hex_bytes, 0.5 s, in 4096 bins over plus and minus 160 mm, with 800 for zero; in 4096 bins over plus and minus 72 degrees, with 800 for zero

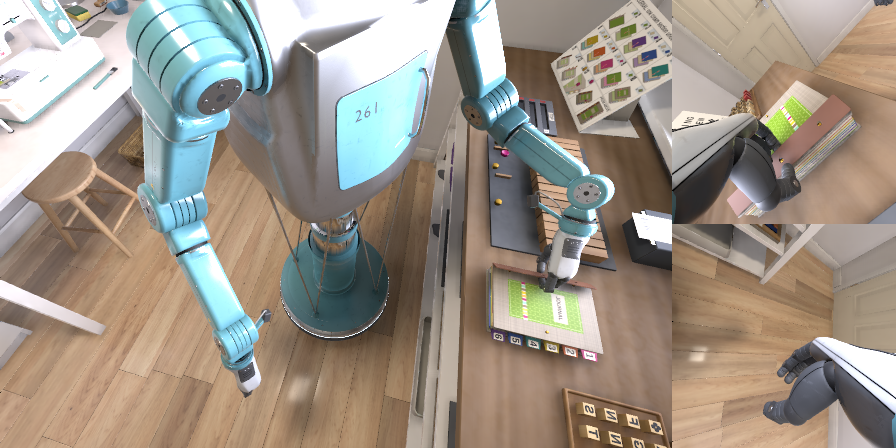R -240 845 122, -49 84 24, 40 46 -79, 40, tips 15 19 125, 21 74 125, 4 75 126. L 478 679 292, 6 100 -2, 25 0 97, 4, tips 18 -32 106, 19 -57 107, 6 -45 64. Base. Camera 1464, 0 84 55, 100 0 0

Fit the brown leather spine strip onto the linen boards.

80080080080080080093F8008008008008008008008008008627B76EA800800800FFF8027F380380F823802800800800800800800
